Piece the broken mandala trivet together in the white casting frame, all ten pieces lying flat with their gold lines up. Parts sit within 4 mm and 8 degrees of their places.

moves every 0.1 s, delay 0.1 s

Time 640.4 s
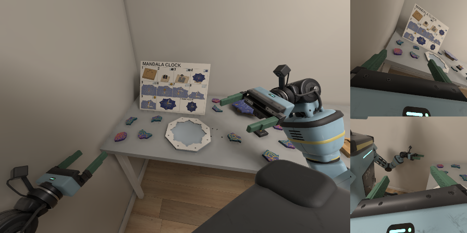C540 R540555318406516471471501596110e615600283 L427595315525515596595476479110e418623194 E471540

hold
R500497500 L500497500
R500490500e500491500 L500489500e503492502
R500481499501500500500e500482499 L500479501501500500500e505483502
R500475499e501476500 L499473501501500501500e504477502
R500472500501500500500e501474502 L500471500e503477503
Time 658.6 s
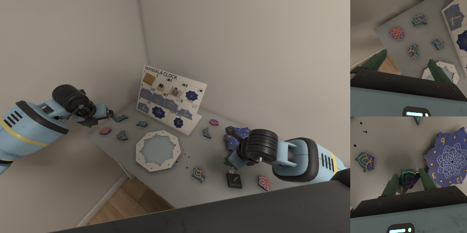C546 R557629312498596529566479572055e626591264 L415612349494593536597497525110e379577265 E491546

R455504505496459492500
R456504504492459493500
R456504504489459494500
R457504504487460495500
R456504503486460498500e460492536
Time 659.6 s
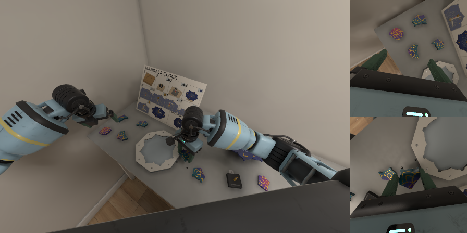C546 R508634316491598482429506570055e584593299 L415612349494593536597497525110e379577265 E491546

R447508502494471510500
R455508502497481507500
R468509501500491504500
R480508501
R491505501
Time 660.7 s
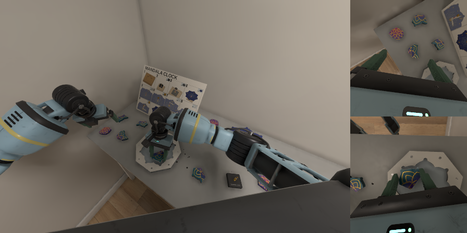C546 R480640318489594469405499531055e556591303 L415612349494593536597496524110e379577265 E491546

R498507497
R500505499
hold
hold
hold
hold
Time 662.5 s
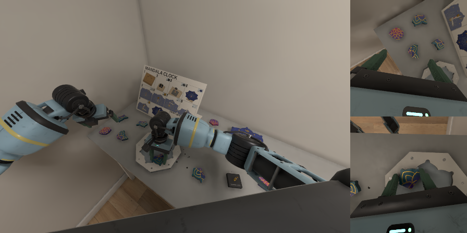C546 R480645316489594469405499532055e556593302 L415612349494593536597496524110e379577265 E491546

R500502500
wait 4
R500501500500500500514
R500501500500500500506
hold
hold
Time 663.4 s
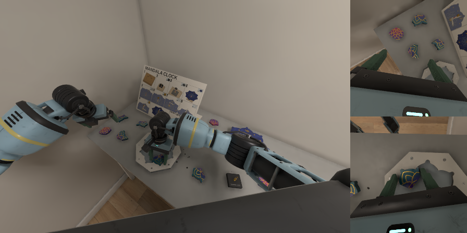C546 R480646316489594469405500531061e556593302 L415612349494593536597496524110e379577265 E491546

R500496500e501503499
R500486500502501501500
R500476500510501502500
R500469501521502504500
R500468500527503506500
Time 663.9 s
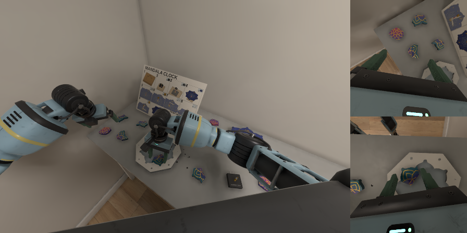C546 R480638316487597479405494532061e558592302 L415611349494593536597496524110e379576265 E491546

R500467500530503508500
R500468500527502507500e515495502
R500471500518501505500
R499478500510501502500
R500489500
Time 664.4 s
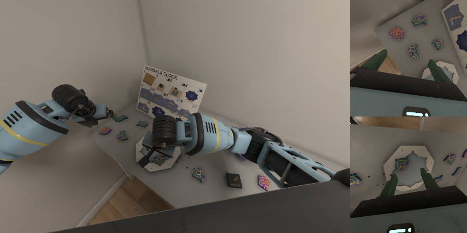C546 R480622316476595522409470528061e567589305 L415611349494593536597496525110e379576265 E491546

R500497500501500500500
R500500500
hold
B499501498
B498505489
B495512476
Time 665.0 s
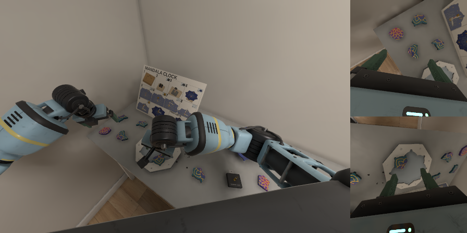C546 R480620316476594524409470528061e567588305 L415612349494593536597497524110e379576264 E491546

B492519462
B490525449
B488530439
B487533432
B486535427
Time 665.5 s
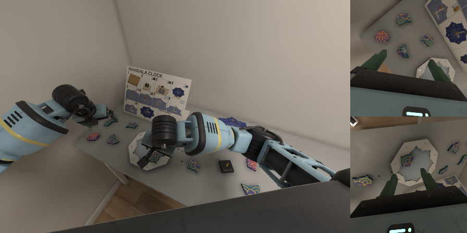C546 R480620316476594524409470528061e566588308 L415612349494593536597496524110e380576263 E491546

B486536426
B486534430
B487532435
B489528443
B491522454
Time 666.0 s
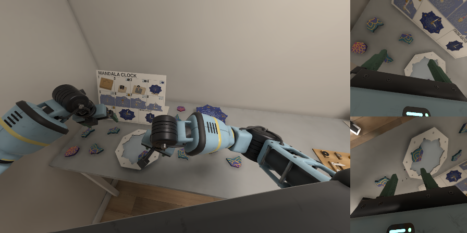C546 R480620316476594524409470528061e567588308 L415612349494593536597496525110e380577263 E491546

B494516466
B496509480
hold
hold
hold
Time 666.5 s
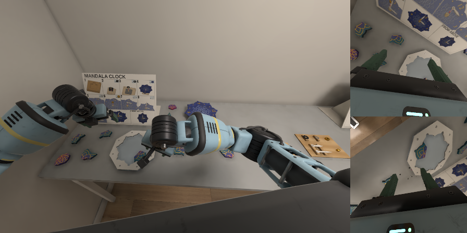C546 R480620316476594524409470528061e567588305 L415612349494593536597496524110e380577265 E491546

hold
hold
hold
hold
L488504502
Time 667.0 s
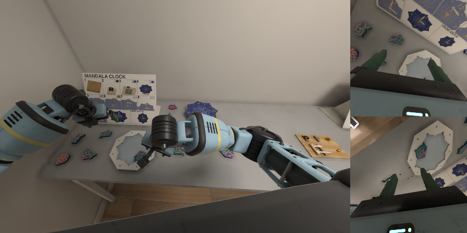C546 R480620316476594524409470528061e567588305 L415612349494593536597496524110e379577265 E491546

L474509504500499500480
L459515505500497501500
L449519507500494502500
L442520508500492502500
L441520508500492502500
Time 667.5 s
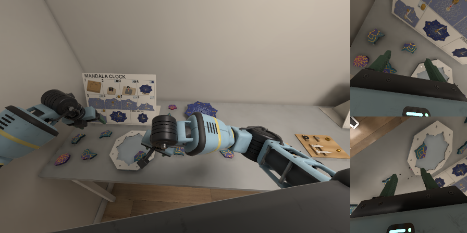C546 R480620316476594524409470528061e567588305 L396618352491593535595498530090e376576261 E491546

L440522508500492502500
L442523508501492501500
L450525507501493501500
L459526505500495501500
L475524504500497501500
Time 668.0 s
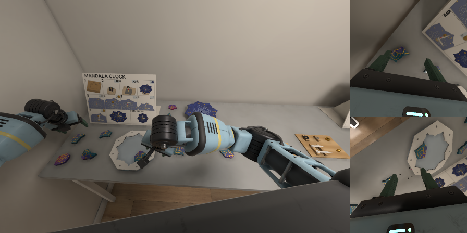C546 R480620316476594524409470528061e567588305 L369629356485593534590499543090e376577260 E491546

L489519502
L497512501
hold
hold
hold
hold
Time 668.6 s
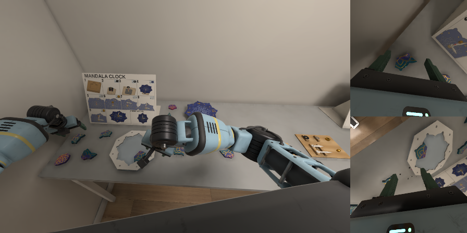C546 R480620316476594524409470528061e567588305 L361638357483593533589500545090e379579262 E491546

L502510498500500500492
L503520497
L503523497
L501518499
L501510500
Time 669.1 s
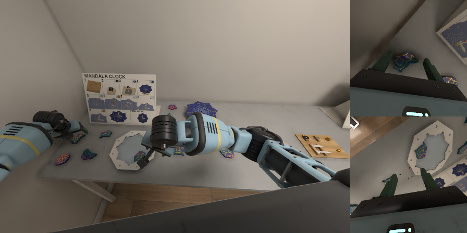C546 R480620316476594524409470528061e567588305 L362644356483593533589500545082e380581262 E491546

L501504500
hold
hold
L500500500500499500492
hold
L500500500500500500492
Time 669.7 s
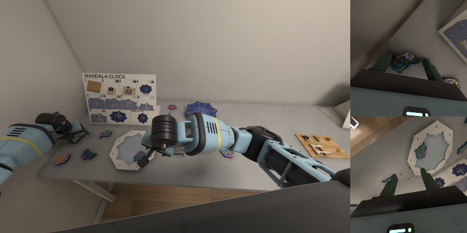C546 R480620316476594524409470528061e567588305 L363647356483593533589500545075e381582262 E491546

hold
L500500500500500500492
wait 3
L500500500500500500492
hold
hold
R512496501499503501500 L503489500500499500500
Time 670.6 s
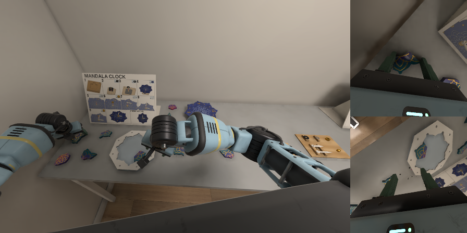C546 R480620316476594524409470528061e567588305 L363647356483593533589500546064e381582262 E491546

R525491502498508502500 L510478500500496499500
R536487504496521504500 L528474502499489497500
R541485505494533507500e531499495 L546480503499482495500
R541485506493539508500e532495496 L558487503501476492500
R537486506493541508500e530487499 L562493502504471488500
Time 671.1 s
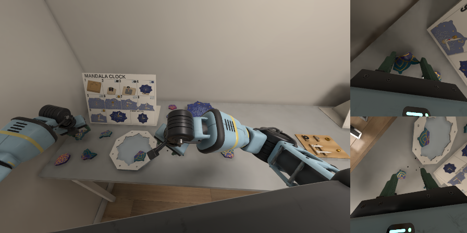C546 R494615317478594526423467554061e579588304 L374638357482594530581497559064e381581263 E491546

R533487506494541509500e530481501 L562497502509468483500
R532487506494541510500e528486498 L562498502511467481500
R532488506494541510500e527487496 L559500501506466484500
R532489506494541510500e526489494 L557499500498464489500
R533488507495541511500e527485493 L556501495488464497500
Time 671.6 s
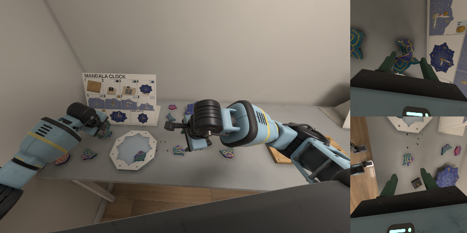C546 R510609320482594529481468593061e594581302 L404636357490594534538472588064e389590265 E491546

R533489507495541511500e528488491 L556503488481466505500e553489543
R534487507496541512500e527492487 L558502484479468511500e556475547
R536488505497541512500 L556501484481471513500e561469543
R539488505497541512500 L551501486487476511500e557477529
R541487505497539512500 L544500489494483508500e546489515
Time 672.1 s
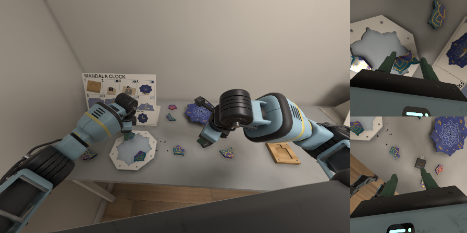C546 R528602323487594533556480580061e609576296 L434637352474596498477495597064e417583286 E491546

R542487505498536512500 L533505491498491504500e531499505
R540487504498530510500 L522507494
R533488503499520506500 L511504497
R523492502499510503500
R512496501500504501500
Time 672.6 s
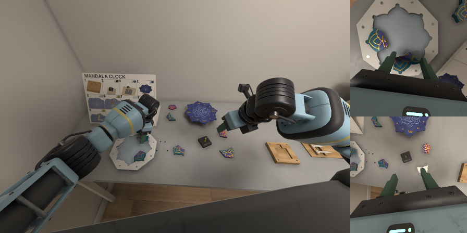C546 R551595326490593536596499528061e624571284 L453639347466593484458500591064e432581290 E491546

R504499501
hold
hold
hold
L497503503500496500500
L495505505500494500500
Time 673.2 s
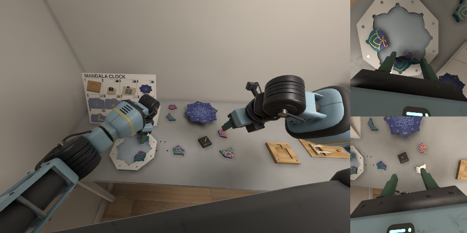C546 R554594326491593537597500524061e627570281 L453639347466593484458500591064e432581290 E491546

L496505504500496500500
L499504501
hold
L500501500
hold
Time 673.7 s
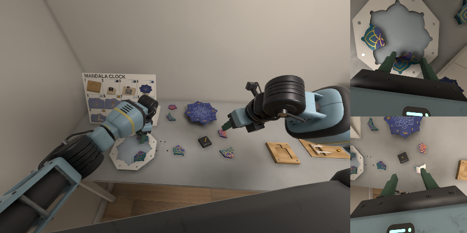C546 R554594326491593537597500524061e627570281 L451641349467593482453500588064e434580290 E491546

hold
hold
L500501500
L500503500500499500500
L500505499
hold
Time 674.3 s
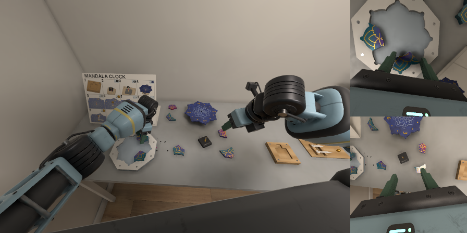C546 R554594326491593537597500524061e627570282 L451642349467593482452500588064e435580290 E491546

L500502500
L500502501
L501503501
L502502501
L502501501
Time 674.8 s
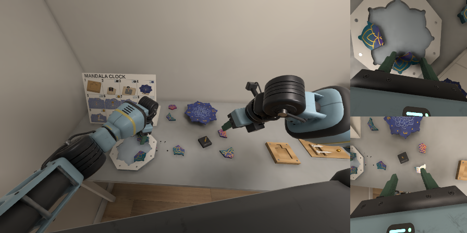C546 R554594326491593537597500524061e627570281 L451644349467593482452500588064e436581290 E491546

L501502501
hold
L500502500
hold
hold
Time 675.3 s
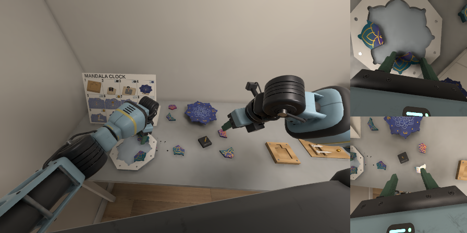C546 R554594326491593537597500524061e627570282 L452644349468593482452500588064e437580291 E491546

hold
hold
L500500500
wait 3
L500500500500500500514
L500500500500500500506
hold
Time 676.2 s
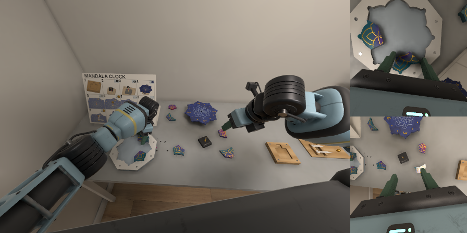C546 R554594326491593537597500524061e627570282 L452644349467593482452500588066e437580290 E491546

hold
L500499500
L500494500
L500488501
L500484501
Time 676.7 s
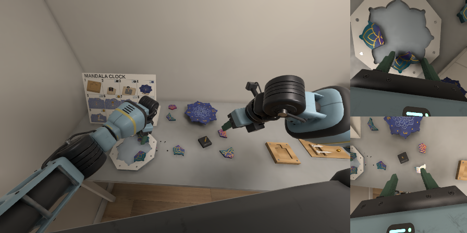C546 R554594326491593537597500524061e627570281 L452642349467593482452500588070e436580290 E491546

L500484500
L500490500
L500496500
hold
hold
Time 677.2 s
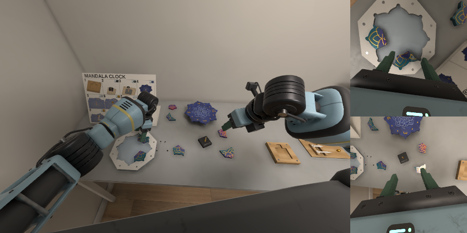C546 R554594326491593537597500524061e627570281 L452637349467593482452500588070e434579291 E491546

hold
L503503498500500500492
L507506496
L508507495500500500492
L506506496500500500492
L503504498500500500492
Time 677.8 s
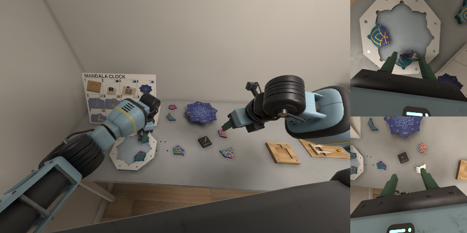C546 R554594326491593537597500524061e627570282 L454639348467593482452500588054e435580291 E491546

L501502499500500500492
L500500500500499500492
L499500500500499500492
L500500500500500500492
L500500500500500500492
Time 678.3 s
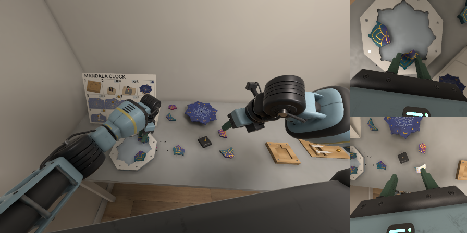C546 R554594326491593537597500524061e627570282 L455640347468593482451500587038e435580290 E491546

L500500500500500500492
L500500500500500500492
L500500500500500500492
L500501500500500500492
L500502500500500500492
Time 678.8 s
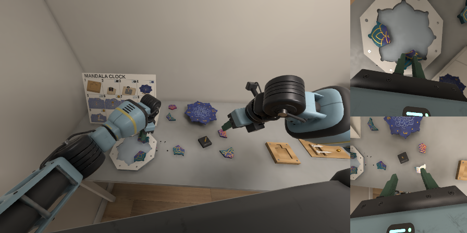C546 R554594326491593537597500524061e627570282 L455640347468593482451500587014e435580290 E491546

L500503500500500500494
L500502500500500500496
L500502500
L500502500
L499503499
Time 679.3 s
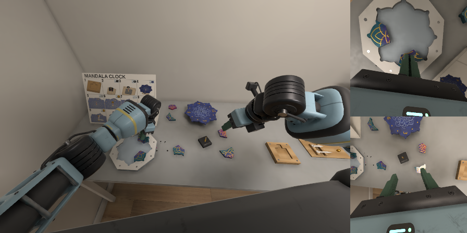C546 R554594326491593537597500524061e627570282 L455641347468593482451500587003e436581290 E491546

L499502499
L499502499
L499502499
L498503499
hold
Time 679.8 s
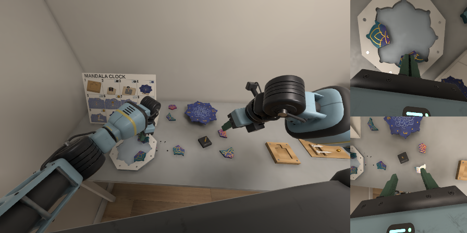C546 R554594326491593537597500524061e627570282 L454642347468593482451500587003e435581290 E491546

L499503500
hold
hold
L500502499
hold
hold
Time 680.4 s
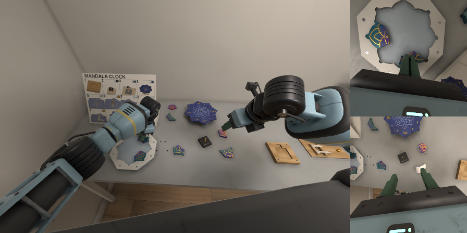C546 R554594326491593537597500524061e627570282 L454642347468593482451500587003e435582290 E491546

L500502501
L501502502
hold
hold
hold
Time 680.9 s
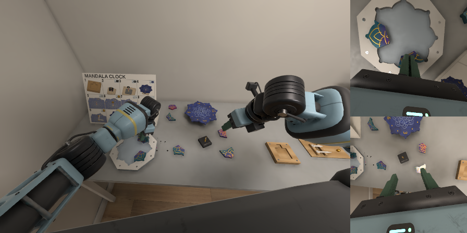C546 R554594326491593537597500524061e627570282 L454642347467593481451500587003e436581290 E491546

L502501501
hold
hold
L500501501
hold
hold
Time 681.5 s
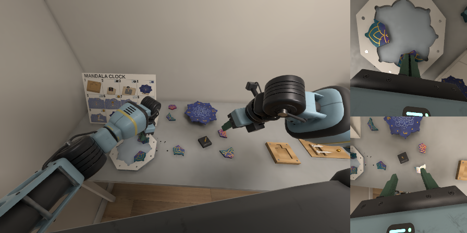C546 R554594326491593537597500524061e627570281 L455643347468593481451500587003e436581290 E491546

L500490500
L502481501
L507475504
L512476506500500500540
L515484508500501500540
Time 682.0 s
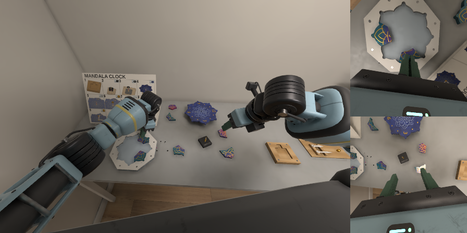C546 R554594326491593537597500524061e627570282 L456636348468593482451500587003e436579291 E491546

L515494507499501500540
L509499504500500500540
L503500502500500500537
hold
hold
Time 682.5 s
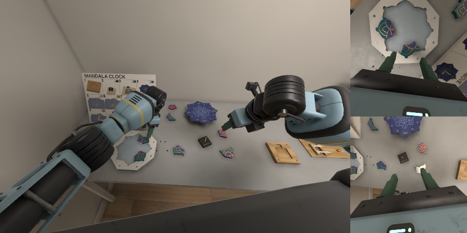C546 R554594326491593537597500524061e627570282 L461632351468593481452501588070e443574293 E491546

hold
R504512501500499500500 L496495491500502499500
R508524503499497500535 L492491483500506498500
R511532504499491499500 L489491480501513495500
R511535504499486499500 L490492481502520492500e448508490
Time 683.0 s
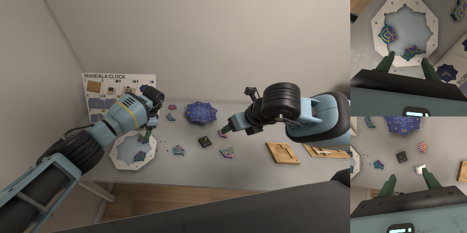C546 R556599327490593536597500526069e629570278 L460630347468593483456501590071e435577292 E491546

R513540504498483498500 L490492481503525490500e444499489
R515548505497478498500 L490492481506531489500e442496485
R516553506498474499500 L490492480508536488500e443498479
R515551505499476500500 L491493479508538491500
R513543504499482500500 L492492480507539494500
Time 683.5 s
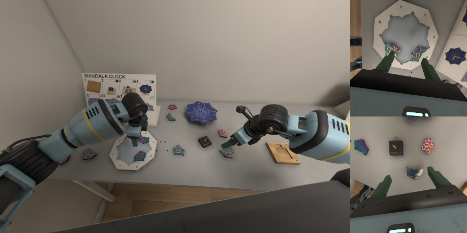C546 R564625330480594526578500562096e635570268 L454625336484598508511493599071e406578284 E491546

R510533503500489500500 L492492481504540499500
R506523502500495500500 L492492482502540503500
R503512500 L493491481500540506500
L493490480500539507500
L493490478501539508500
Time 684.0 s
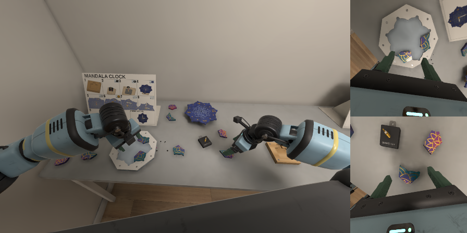C546 R568638331476594522569500573096e635573266 L450620326493597522576491565071e389574275 E491546

L492490476503538507500
L492490476504534506500
L492490477504528505500e478487482
L493491479503518503500e483488484
L494493483502509501500e487493487
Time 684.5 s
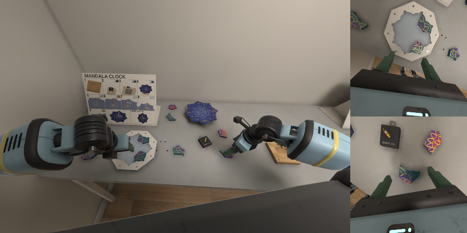C546 R568638331476594522569500572096e635573266 L446615314498595531600499509071e377568267 E491546

L496497491
L499500497
L500499500500500500500
hold
R500502500500500500492
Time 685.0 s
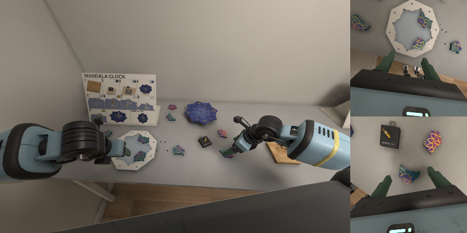C546 R568637330476594522569500572096e635573266 L445613310499594533600500504071e374566263 E491546

R500507500
R499514499
R499518498
R500519499
R500516500
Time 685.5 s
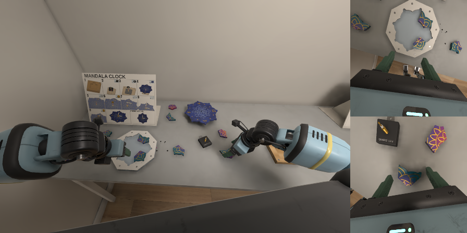C546 R567642330476595522569500572088e634575266 L445613310499595533600500504071e374566263 E491546

R500511500
R500506500
hold
hold
R500499500500499500492
